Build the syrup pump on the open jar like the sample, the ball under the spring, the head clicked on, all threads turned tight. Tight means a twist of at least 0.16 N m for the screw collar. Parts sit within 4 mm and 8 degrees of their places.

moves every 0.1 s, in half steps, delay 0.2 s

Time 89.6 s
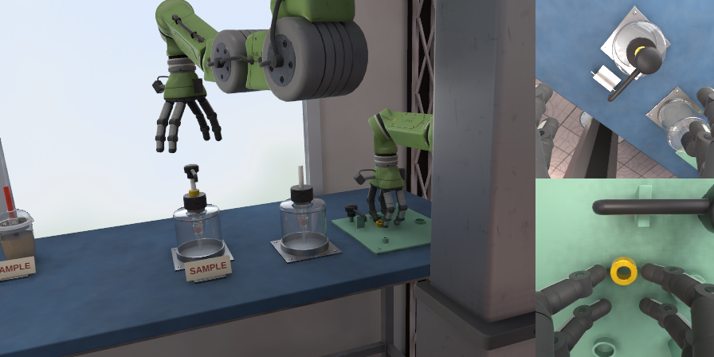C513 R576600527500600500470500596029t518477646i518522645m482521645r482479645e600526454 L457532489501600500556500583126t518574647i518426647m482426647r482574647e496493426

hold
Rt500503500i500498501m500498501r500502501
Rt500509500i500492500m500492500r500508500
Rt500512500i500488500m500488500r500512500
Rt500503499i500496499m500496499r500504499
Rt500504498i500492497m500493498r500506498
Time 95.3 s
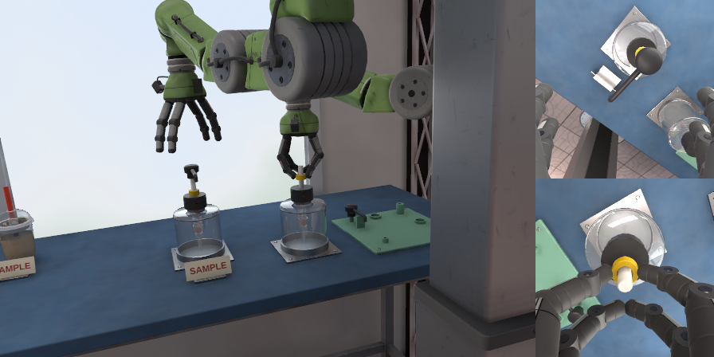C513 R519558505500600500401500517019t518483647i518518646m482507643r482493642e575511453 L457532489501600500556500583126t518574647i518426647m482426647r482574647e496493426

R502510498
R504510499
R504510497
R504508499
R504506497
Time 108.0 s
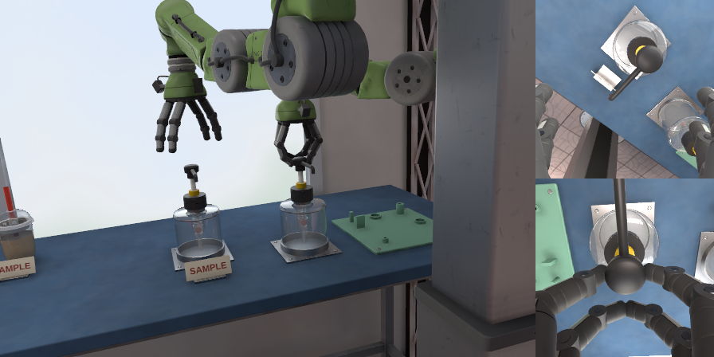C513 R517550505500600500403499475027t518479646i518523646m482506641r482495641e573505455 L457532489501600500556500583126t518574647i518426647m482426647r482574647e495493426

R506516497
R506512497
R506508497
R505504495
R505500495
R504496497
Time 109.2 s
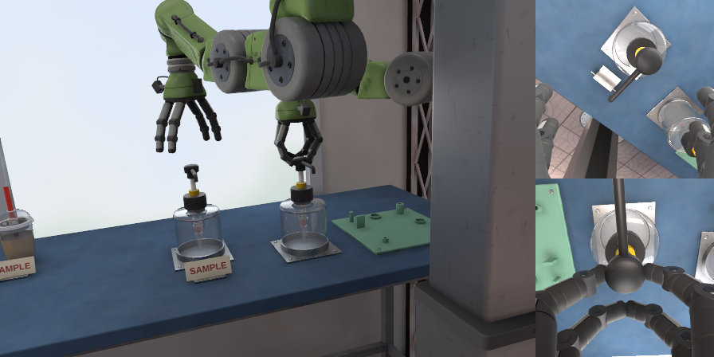C513 R518549505500600500403500475028t518479647i518523646m482506641r482495641e573505455 L457532489501600500556500583126t518574647i518426647m482426647r482574647e496493426

hold
R504498499
Rt500523491i500468487m500485492r500515492
Rt500508498i500488497m500495498r500505498
Rt500499500i500500501m500501500r500499500
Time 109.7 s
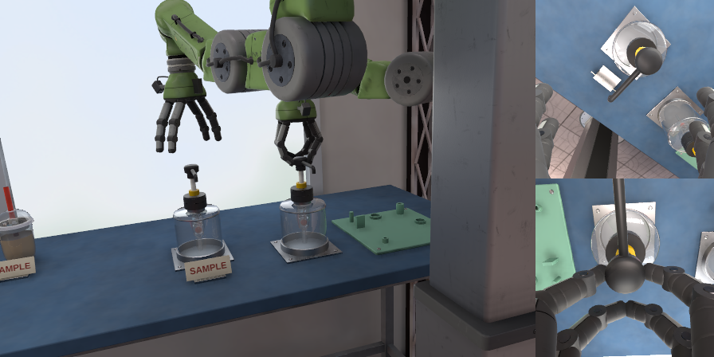C513 R518549505500600500403500475028t518479647i518523646m482506641r482495641e573505454 L457532489501600500556500583126t518574647i518426647m482426647r482574647e496493426

Rt500499500i500501500m500501500r500499500
Rt500499500i500501500m500501500r500499500
Rt500499499i500502499m500502500r500498500
Rt500495499i500505499m500508501r500492501
Rt500490499i500512499m500519503r500480503
Rt500486500i500515500m500525504r500474504
Rt500484500i500517500m500527503r500473503
R504498497t500485500i500516500m500523502r500477502
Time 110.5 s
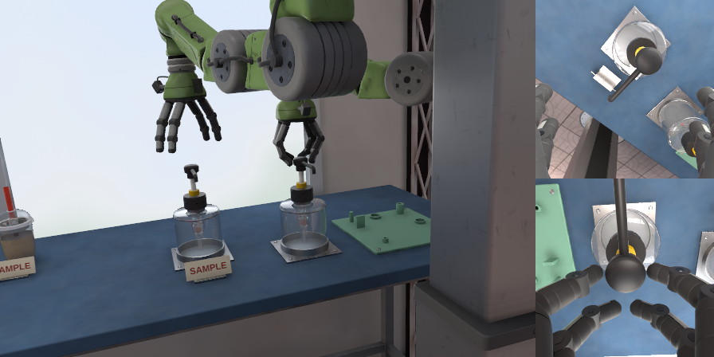C513 R518549505500600500403500475043t518471646i518530646m482516643r482485643e573505454 L457532489501600500556500583126t518574647i518426647m482426647r482574647e496493426

Rt500491500i500509500r500485501
Ri500503500m500508500
Ri500499500r500496500
hold
hold
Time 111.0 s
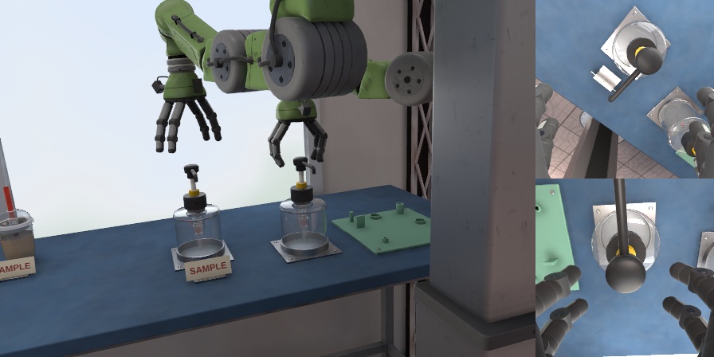C513 R518549505500600500403500475081t518452647i518549646m482546647r482454647e573505454 L457532489501600500556500583126t518574647i518426647m482426647r482574647e496493426

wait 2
R504496497
R504486497
R504476497
R510466498
R522462501
R545468501
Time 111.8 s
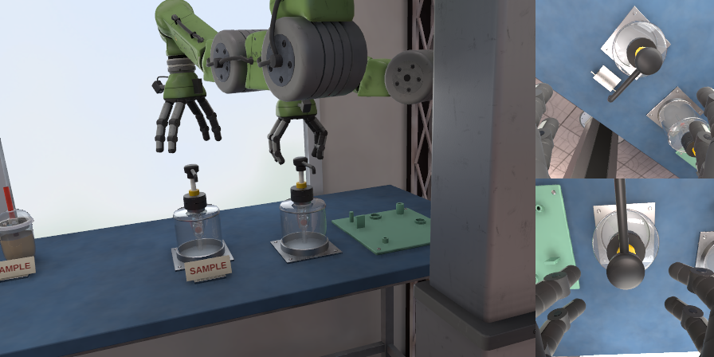C513 R518547505500600500403500475080t518452647i518548646m482548646r482452647e573504454 L457532489501600500556500583126t518574647i518426647m482426647r482574647e496493426

R565478502e539482488
R583486503e551478480
R594490503e555484479
R596496503
R594500503
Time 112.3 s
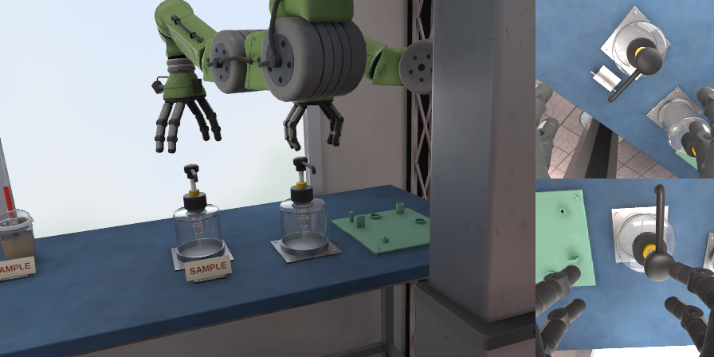C513 R530540506499600500403500475080t518452647i518548646m482548646r482452647e581500452 L457532489501600500556500583126t518574647i518426647m482426647r482574647e496493426

R583502503
R573502503
R561502501
R549500500
R536500500
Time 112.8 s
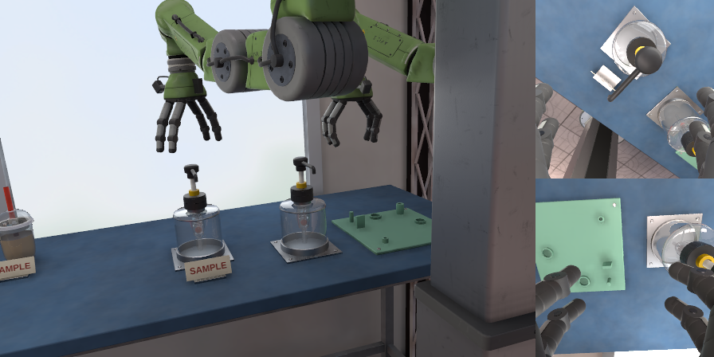C513 R551539507499600500403499475080t518452647i518548646m482548646r482452647e594500446 L457532489501600500556500583126t518574647i518426647m482426647r482574647e495493426

R526500500
R514500498
hold
hold
hold
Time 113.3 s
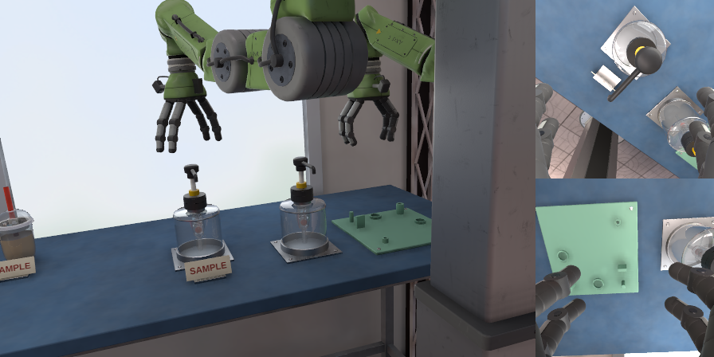C513 R561540508500600500403500475080t518452647i518548646m482548646r482452647e598500443 L457532489501600500556500583126t518574647i518426647m482426647r482574647e495493426

hold
hold
hold
R502500500
hold
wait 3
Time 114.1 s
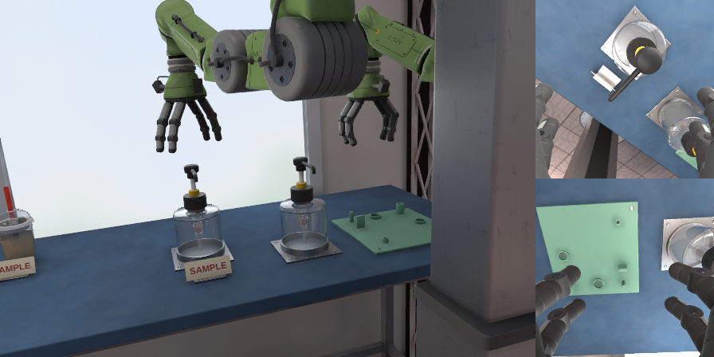C513 R561540508500600500403500475080t518452647i518548646m482548646r482452647e598500444 L457532489501600500556500583126t518574647i518426647m482426647r482574647e495493426

hold
hold
hold
hold
hold
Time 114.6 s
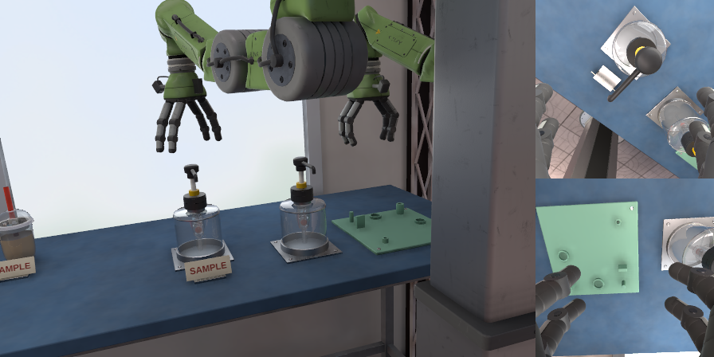C513 R561540508500600500403500475080t518452647i518548646m482548646r482452647e598500444 L457532489501600500556500583126t518574647i518426647m482426647r482574647e495493426

hold
hold
hold
hold
hold
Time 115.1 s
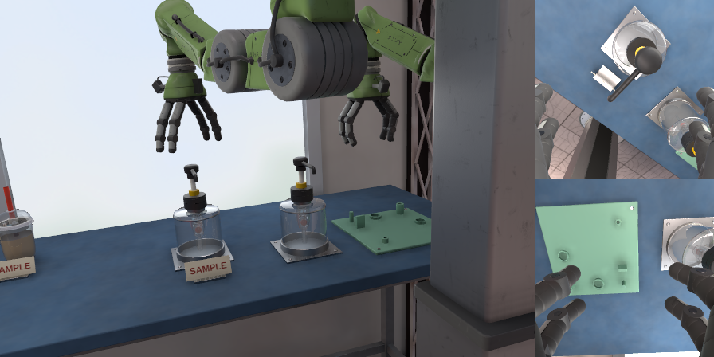C513 R561540508500600500403500475080t518452647i518548646m482548646r482452647e598500444 L457532489501600500556500583126t518574647i518426647m482426647r482574647e495493426

done
